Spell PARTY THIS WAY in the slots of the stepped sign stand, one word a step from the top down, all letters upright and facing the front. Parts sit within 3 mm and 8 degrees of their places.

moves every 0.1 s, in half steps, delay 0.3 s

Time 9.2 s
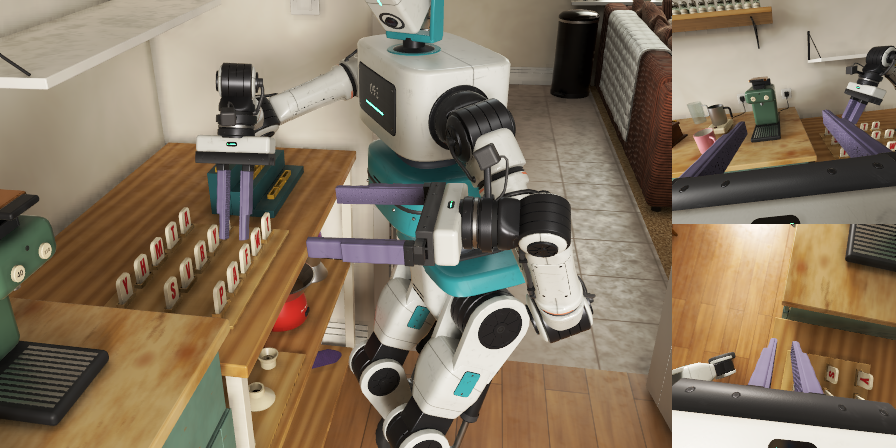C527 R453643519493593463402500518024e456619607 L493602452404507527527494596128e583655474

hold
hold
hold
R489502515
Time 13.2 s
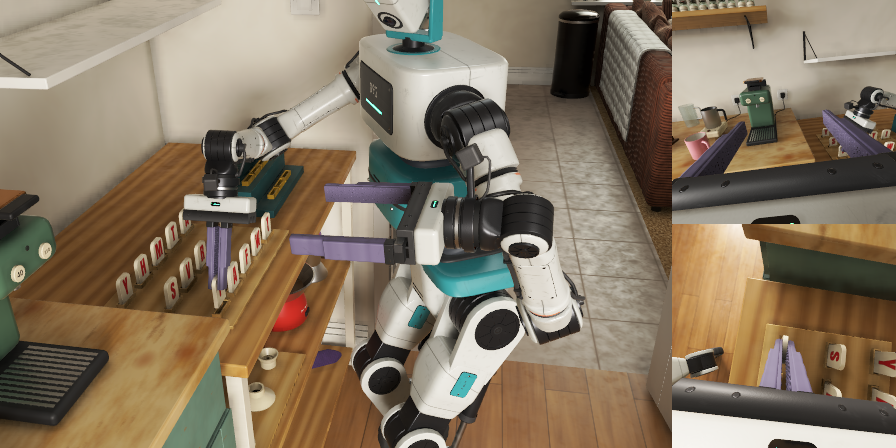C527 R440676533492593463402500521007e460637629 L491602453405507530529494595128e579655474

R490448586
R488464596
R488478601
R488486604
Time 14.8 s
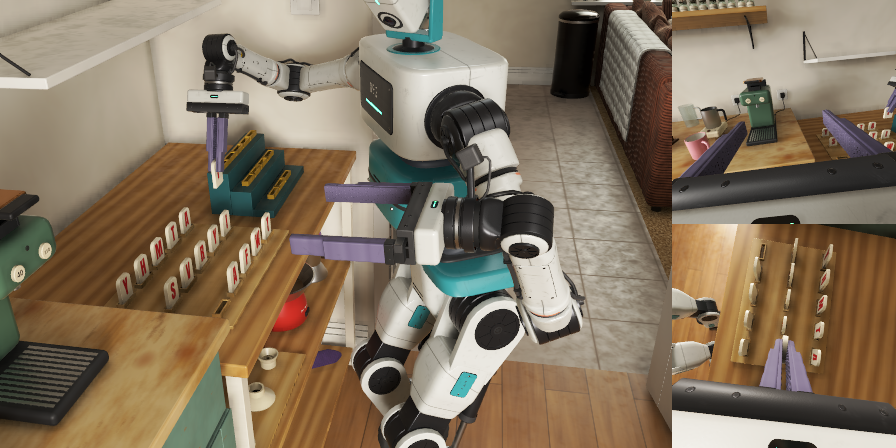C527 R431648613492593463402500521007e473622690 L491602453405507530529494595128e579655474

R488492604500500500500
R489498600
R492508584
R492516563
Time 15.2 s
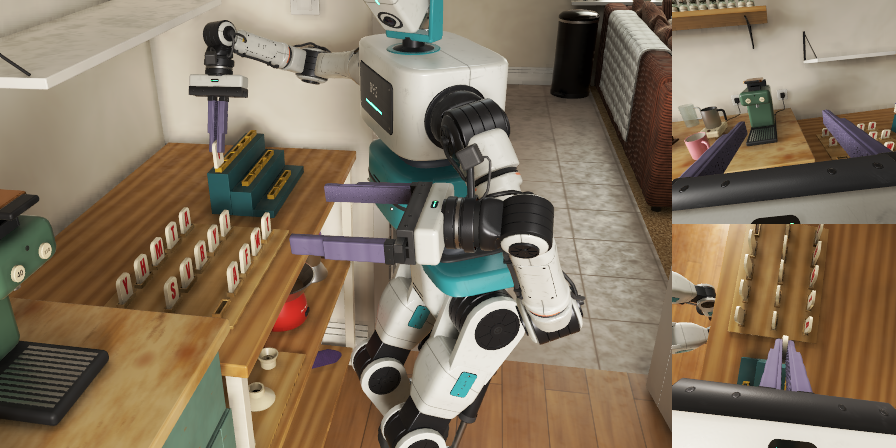C527 R428646636492593463402500521007e485614703 L491602453405507530529494595128e579655474

R495520537
R498518513
hold
R500504500
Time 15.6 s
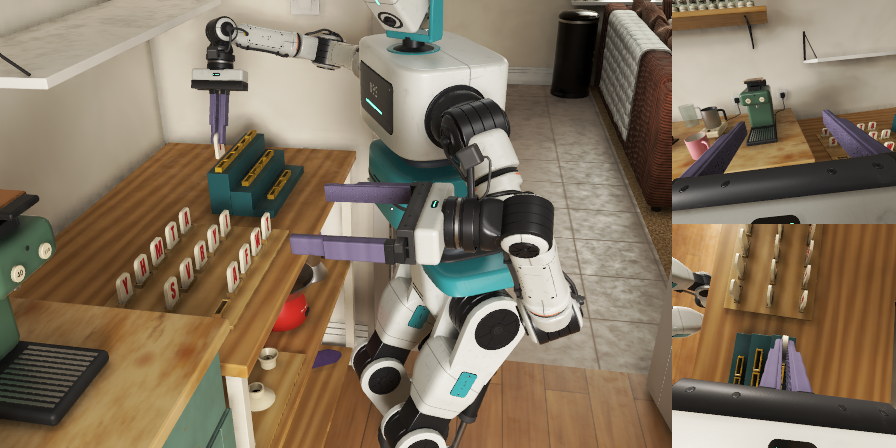C527 R426648653492593463402500521007e495607710 L491602453405507530529494595128e579655474

hold
hold
hold
R502504499
R502508499
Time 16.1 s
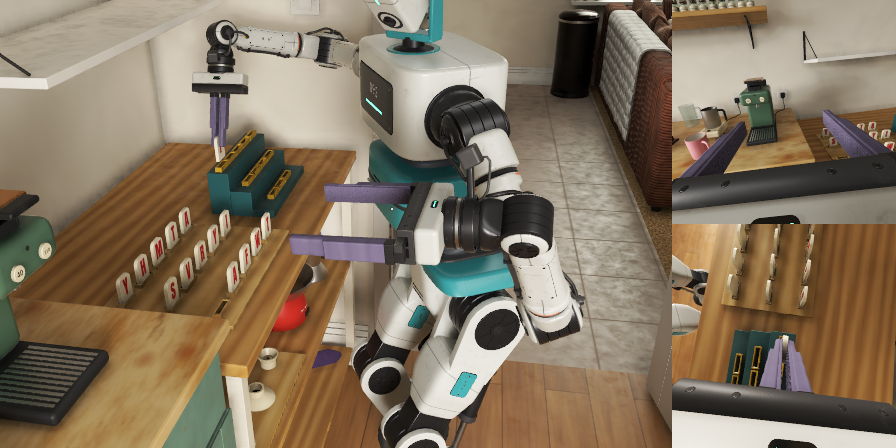C527 R426650653492593463402500521007e497606710 L491602453405507530529494595128e579655474

R503512500
R501512502
R500512500
R500510500
R500510500
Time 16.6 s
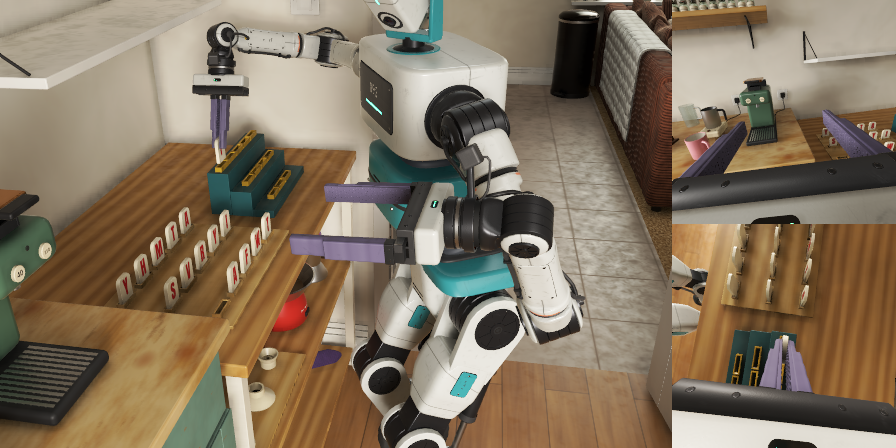C527 R427651653492593463402500521007e497606711 L491602453405507530529494595128e579655474

R500512500
R500512500
R500510500
R502508499
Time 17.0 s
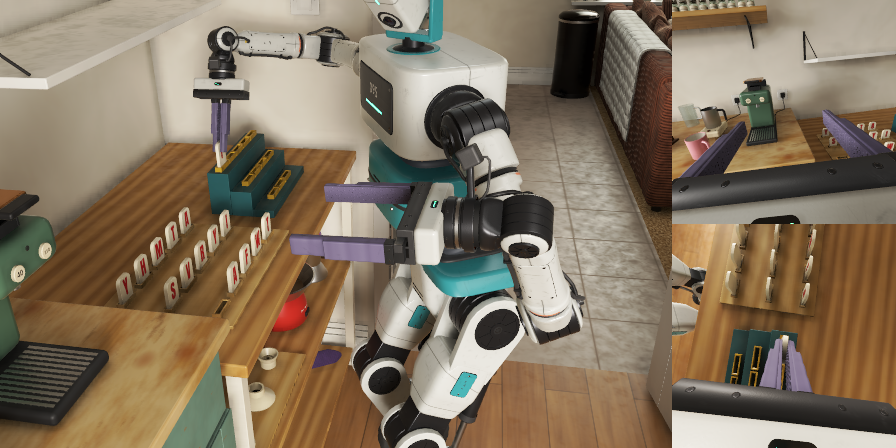C527 R427654653492593463402500521007e498606711 L491602453405507530529494595128e579655474

R500506500
hold
R500502500
hold
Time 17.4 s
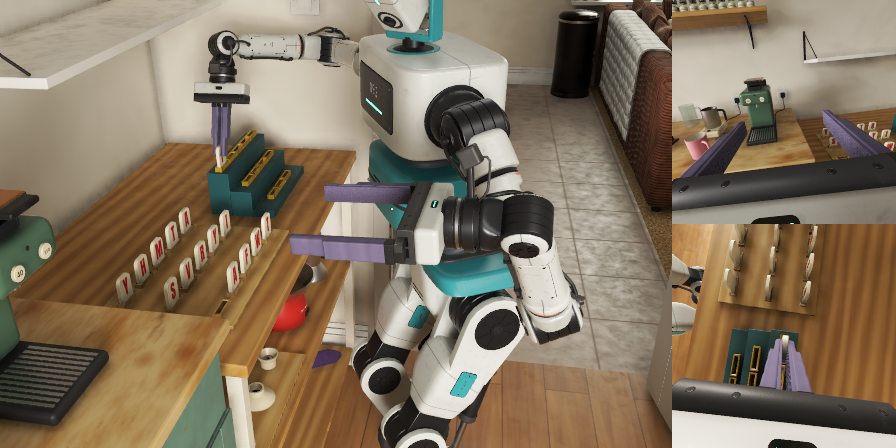C527 R427656653492593463402500521007e498605711 L491602453405507530529494595128e579655474

R500502500500500500517
hold
hold
hold
hold
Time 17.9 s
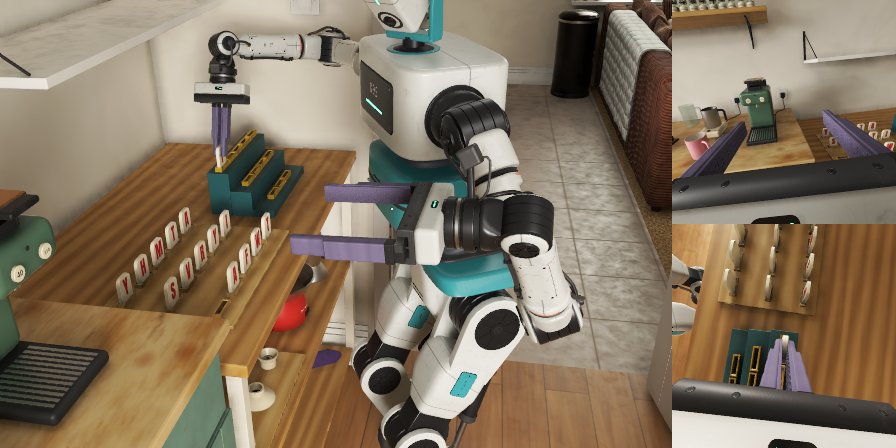C527 R427656653492593463402500521009e498605711 L491602453405507530529494595128e579655474

hold
R500482500
R500460500
R499436498
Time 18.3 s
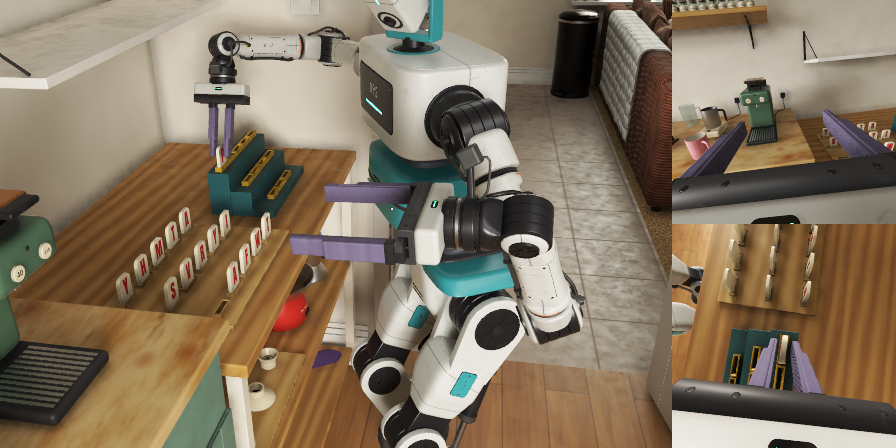C527 R427656653492593463402500521024e498605711 L491602453405507530529494595128e579655474

R498422494
R492432485
R485458474
R475490456
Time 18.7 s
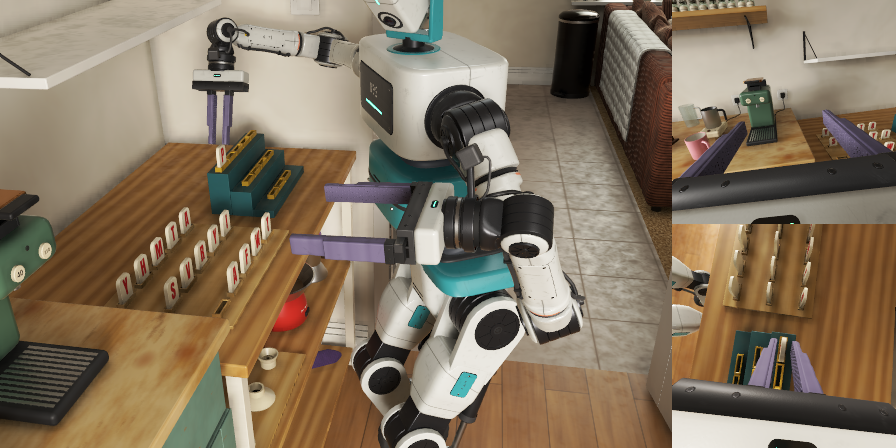C527 R427646653492593463402500521024e497606710 L491602453405507530529494595128e579655474

R468518443
R465544435502498499500
R463560431
R463568431
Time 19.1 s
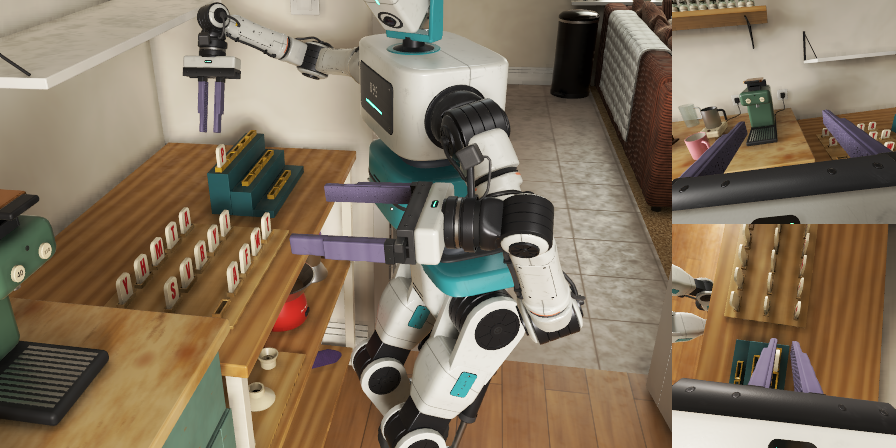C527 R422639645492593463402500521024e487611704 L491602453405507530529494595128e579655474

R463570434501500502500
R466572437
R468572440
R475566453
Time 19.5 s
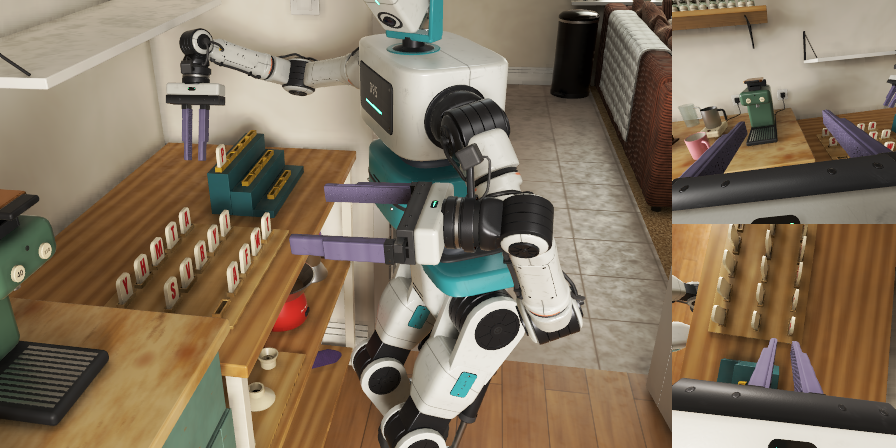C527 R414652631493593464402501520024e477619695 L491602453405507530529494595128e579655474

R481556466
R490538482
R498522494
hold
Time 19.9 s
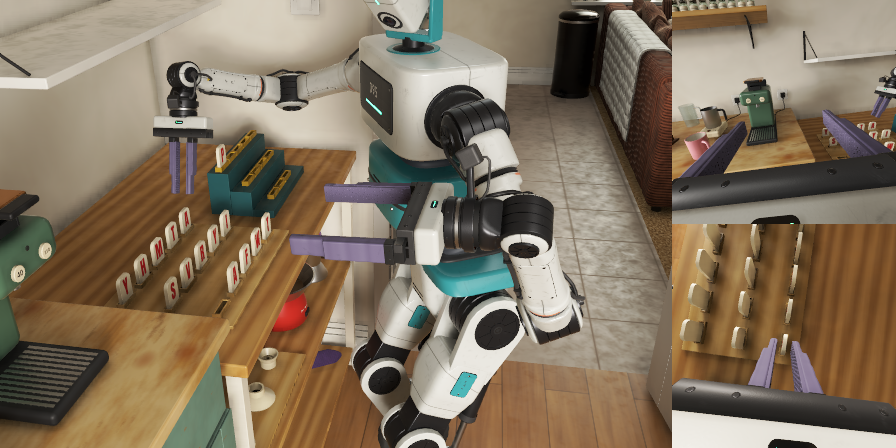C527 R408667619494593464402501520024e471626686 L491602453405507530529494595128e579655474

hold
R498500501
hold
R500502500
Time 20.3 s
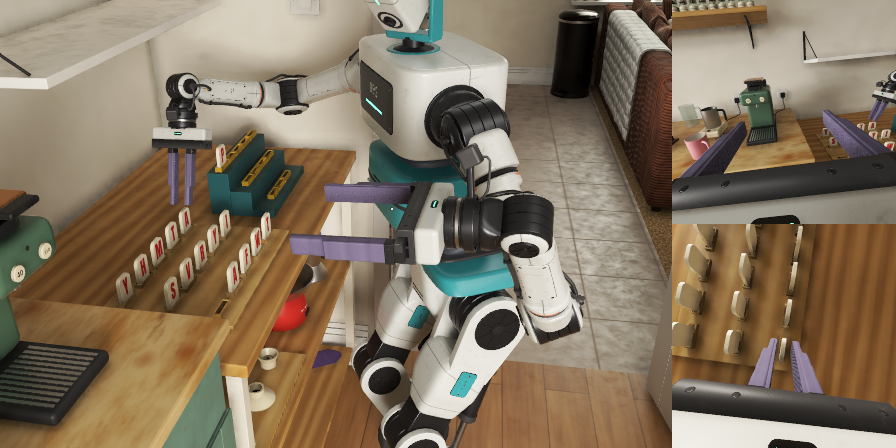C527 R407672618493593464402500520024e471629684 L491602453405507530529494595128e579655474

R501512502
R500524503
R500534503503502500500
R500540500
R500536500500500500500
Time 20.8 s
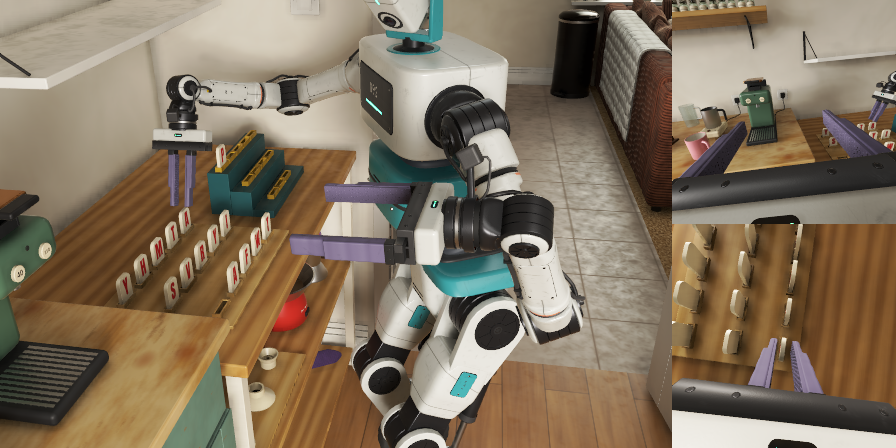C527 R407673618493593464402500520024e471629684 L491602453405507530529494595128e579655474

R500528500
R500516500
R500504500
hold
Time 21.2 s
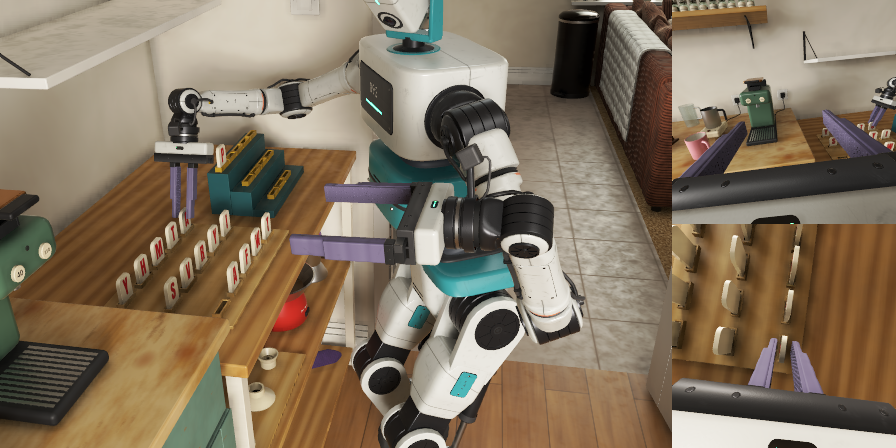C527 R407681618493593465402500521024e472631684 L491602453405507530529494595128e579655474

R500500500500500500476
R500500500
hold
hold
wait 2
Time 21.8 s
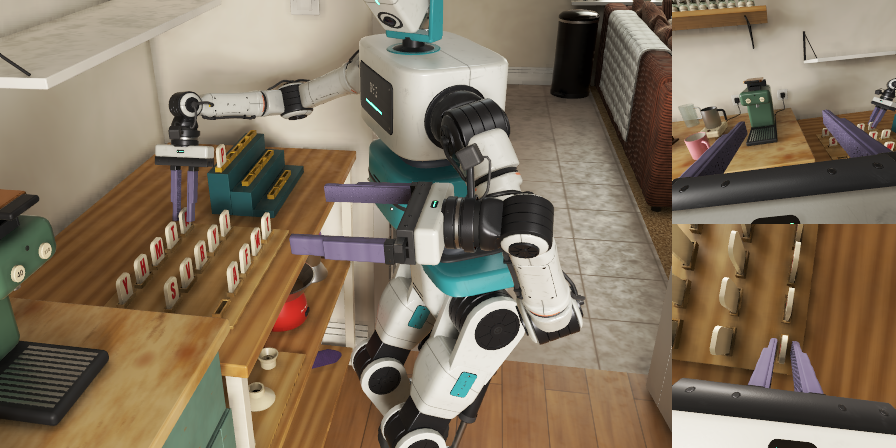C527 R407683618493593465402500521024e473632684 L491602453405507530529494595128e579655474

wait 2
R500482500
R501460502
R502434509
R507416517
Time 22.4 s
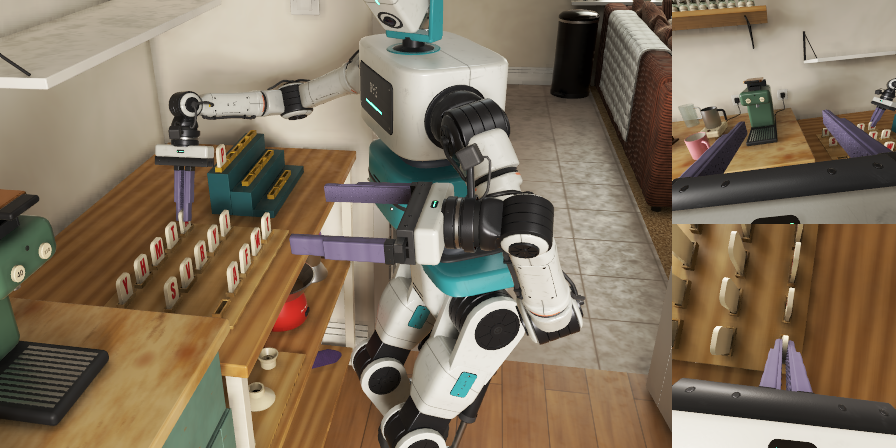C527 R407683618493593465402500521007e473632684 L491602453405507530529494595128e579655474

R515410532
R522416547
R527424558
R531430569
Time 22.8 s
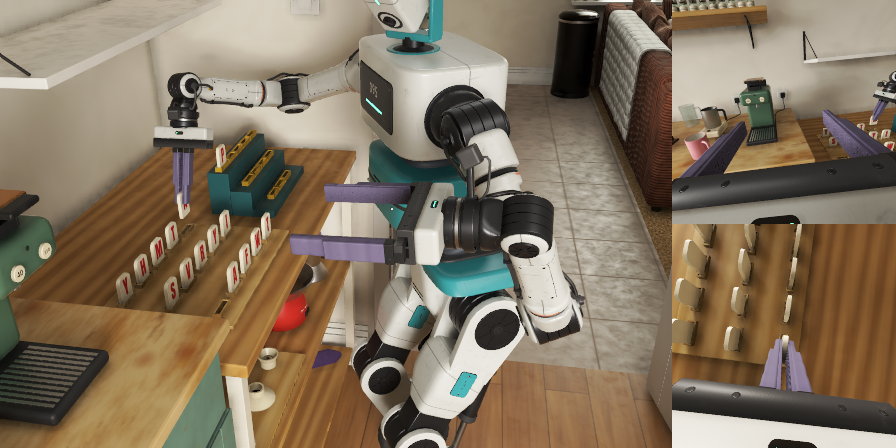C527 R408669620492593465402500521007e472627686 L491602453405507530529494595128e579655474

R533436574
R535442576
R535446576
R536446577
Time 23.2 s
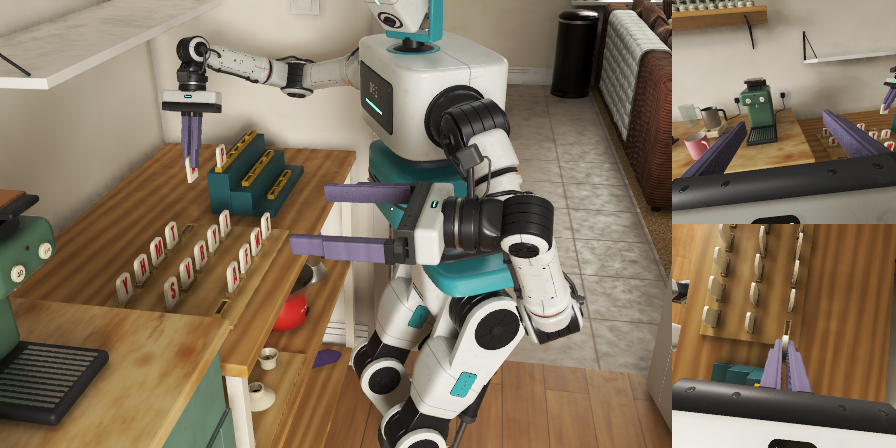C527 R414652632492593465402500521007e476619694 L491602453405507530529494595128e579655474

R536450580
R536460580
R531482569
R525504555
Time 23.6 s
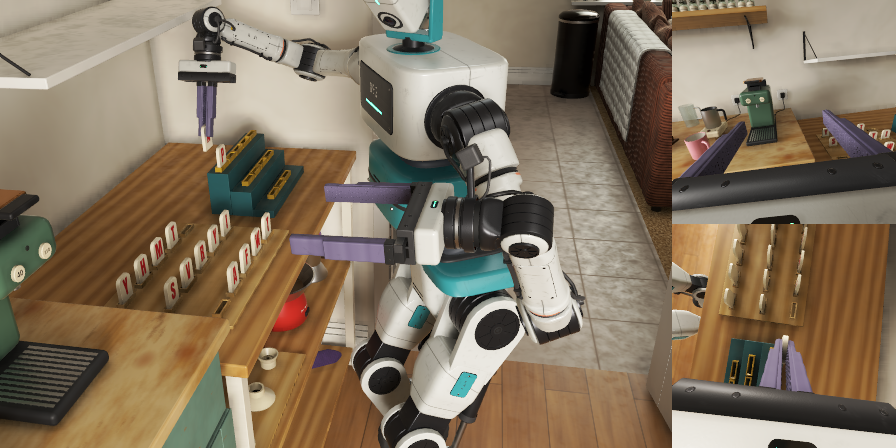C527 R421639649492593465402500521007e486611704 L491602453405507530529494595128e579655474

R517534538
R509558522
R504568510
R500564503
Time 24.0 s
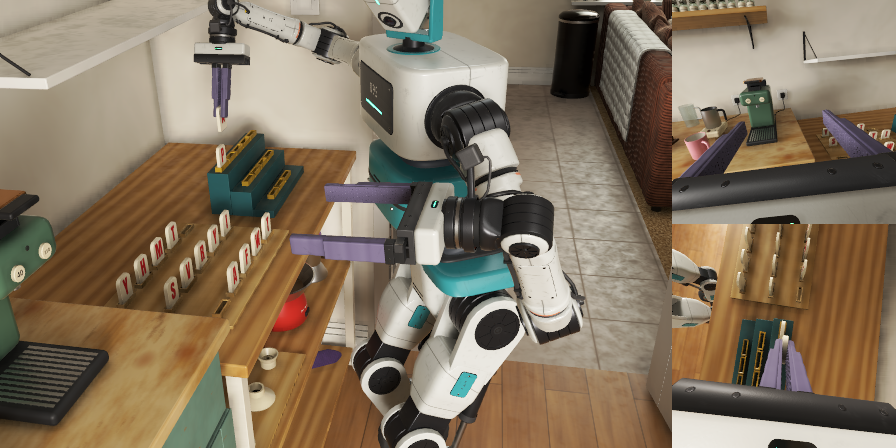C527 R428635664493593465402500521007e498602711 L491602453405507530529494595128e579655474

R500544500
R500524500
hold
hold
